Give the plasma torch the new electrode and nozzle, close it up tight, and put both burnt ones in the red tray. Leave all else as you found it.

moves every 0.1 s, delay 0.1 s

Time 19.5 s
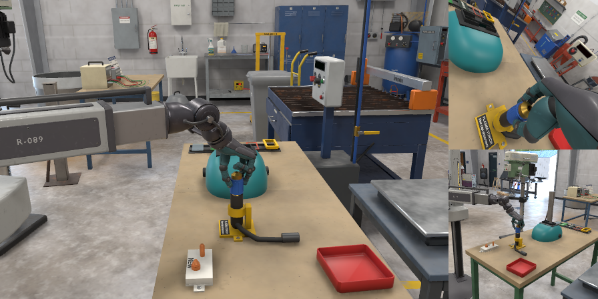C517 R507600500501600499577500564029t515526621i524569623m506569623r492528565l483531557e466549469

R500501499501446502500
R500500499501446501500t504519494r500501498l501500500
R500500499501446501500
R499500499501446502500
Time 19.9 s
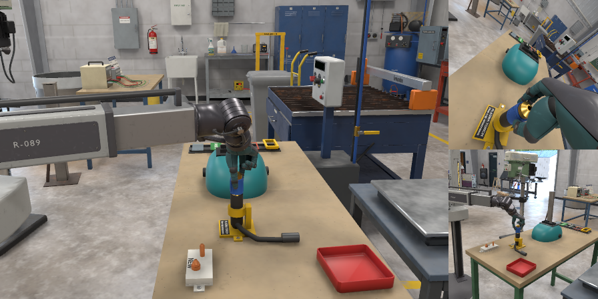C517 R507600500501600499512501599029t515525621i524569623m506569623r492528565l483531557e484549464

R499501499500446502500
R500500499500446502500
R500500498499446502500
R500500498499450501500
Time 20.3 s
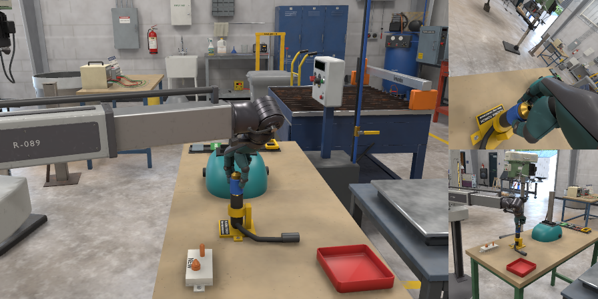C517 R507600500501600500439500579029t515525622i524568623m506568623r492529564l483531556e503549471

R500500498500468501500
R500500498500487501500
hold
R500500498499500501500
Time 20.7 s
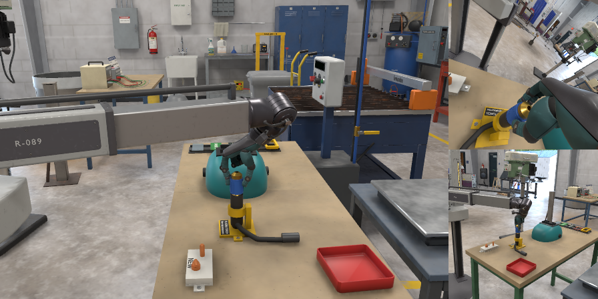C517 R507600500500600501409500542029t516524622i524568623m506568623r492529564l483531556e511549482

hold
hold
Rt502515496i499492499m500493498
R500500498500501500500t500505499i499497499m500498499r500500499
Rt500499500i500501500m500501500r500500501
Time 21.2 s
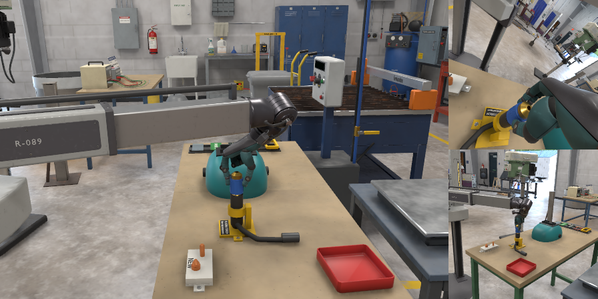C517 R507600500500600500409500542029t516524622i524568623m506568623r492529564l483531556e511549482

R500501498500502500500r499500500
R501501499499508500500t501500500i500501500m500501500r500500499
R501500499500517500500t501500500i500501500m500501500r500500499
R501500498500532500500t500497500i500503500m500503500
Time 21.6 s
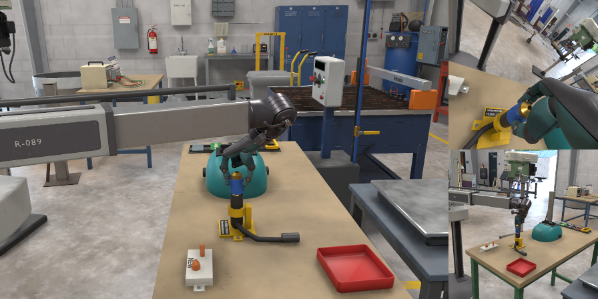C517 R507600500500600500413500549033t516522622i524570623m506570623r492529565l483531556e511549481

R500500498500545500500i500504500m500503500
R500499499500552500500i500503500
R500499499501554500500t500499500i500502500m500502500r500500502l500500502
R500499499501554499500t500501500r500500503l500499505
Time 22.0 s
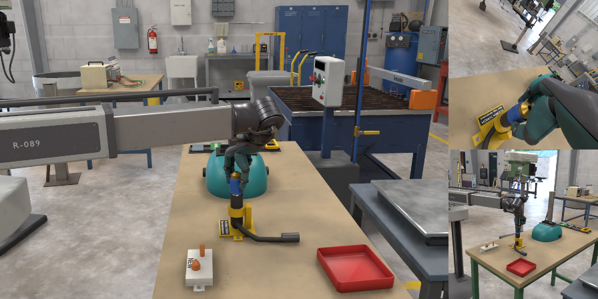C517 R507600500499600499459501591039t515520622i524574623m506573623r492529565l483531556e501549470

R500500499501554499500t500501500r499502509l499501507
R500499499500553499500l499501510
R500499499500554499500r499501506
R500499499500554499500r500501503l500501502
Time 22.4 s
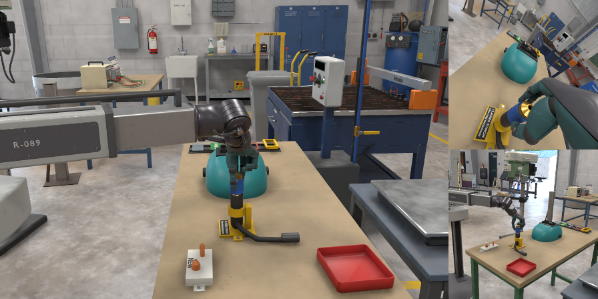C517 R507600500499600499534501594039t515521622i524575623m506574623r491531574l482531566e481549463

R500500499500554499500r500501503l500501502
R500500499500553499500l500501502
R500499500500554498500l500500504
R501499500500554498500l500500503
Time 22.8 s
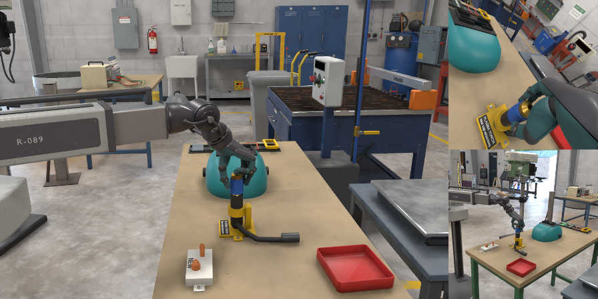C517 R507600500498600500589501545039t515521622i524575623m506574623r491531578l482532569e464549470

R501499500500554499500
R501499499499554499500
R501498499499554500500
R501499499499554500500
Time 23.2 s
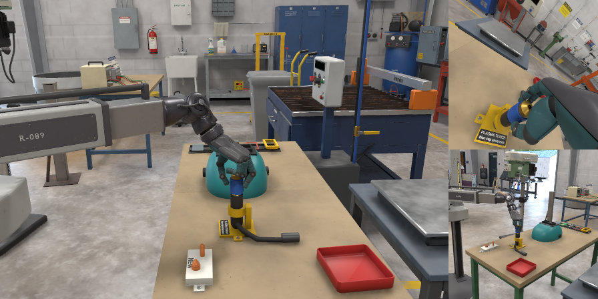C517 R507600500499600501595501470039t515521622i524575623m506574623r491532578l482532570e459549487

R501499500499554500500
R501499500499554500500
R501499499499554501500
R501499499499554501500
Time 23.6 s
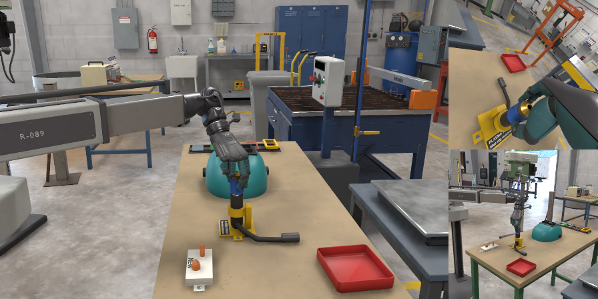C517 R507600500501600501547501412039t515521622i524575623m506574623r491532578l482532570e469549505

R501499499499550501500
R501499499499532501500
R501499499499513501500
hold
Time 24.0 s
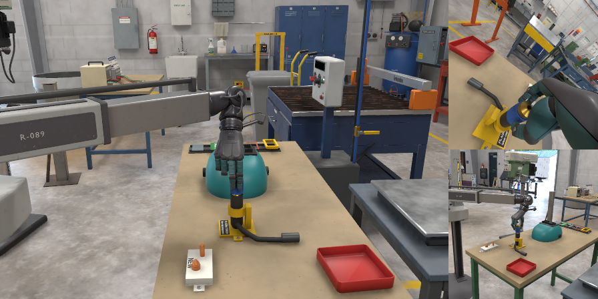C517 R507600500501600500493500400039t515521622i524575623m506574623r491532578l482532570e485549512

hold
Rt500501500i499496500m500498500
Rt500505500i499493500m500494500
Ri500493500
R501500499500499500500t499504500i500494500m500494500
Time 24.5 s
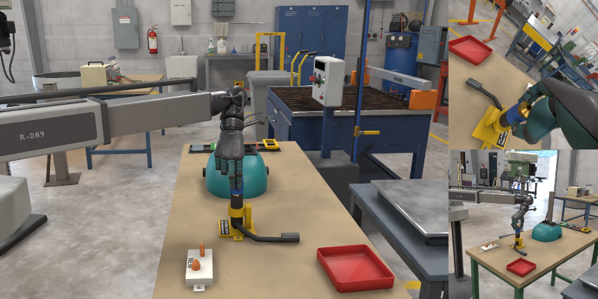C517 R507600500500600500492500400033t516523622i523570623m506571623r491532578l482532570e485549513

Rt499500500i500496500m500499500
R501500499500498500500t500508498i499493499m500496498r500499498l501500499
R501500500500492501500t501516496i499489498m500492497r500499496l501499497
R500500500500484501500t502521493i498487497m500490496l502499496
